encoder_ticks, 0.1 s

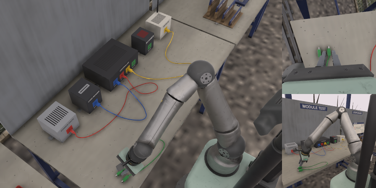R joints 10 31 62 128 -75 29 27, 396 319 57, 33 27 -90, 94 -19 29, 20. Torso joints 448. Camera 73 654 1217, 34 -51 -79, -83 -56 1
2165,2395,2759,3508,1190,2378,2355,20,448

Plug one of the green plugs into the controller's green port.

2106,2381,2708,3531,1064,2384,2484,20,448
